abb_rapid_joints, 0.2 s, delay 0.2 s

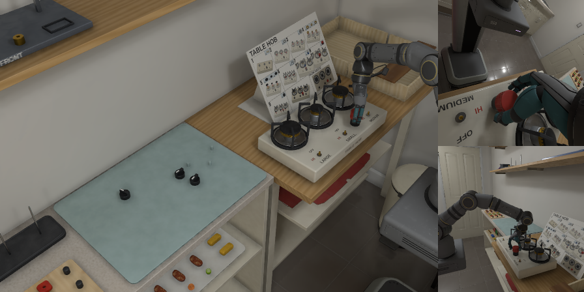R joints 32 43 12 73 8 85 -142, 470 -148 109, 9 -16 -98, -46 87 -19, 56, tips 13 5 105, 18 73 106, 3 73 106. Torso joints 585. Base. Camera -131 1132 1159, 53 -52 -66, -72 -70 -3
MoveAbsJ [32.0,42.9,12.2,73.2,8.5,84.8,-142.2], vmax, fine, tool0;
g_MoveTo 55.8;
Set_thumb [12.7,4.9,104.8];
Set_index [18.2,73.4,105.7];
Set_middle [3.3,73.3,105.7];
Set_torso [585.0];
Set_base [0.0,0.0,0.0];

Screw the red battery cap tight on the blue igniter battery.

MoveAbsJ [31.5,43.6,12.4,72.1,6.7,86.2,-144.6], vmax, fine, tool0;
g_MoveTo 52.1;
Set_thumb [12.7,7.4,104.8];
Set_index [18.2,70.9,105.7];
Set_middle [3.3,69.8,105.7];
Set_base [-0.1,-0.2,0.0];
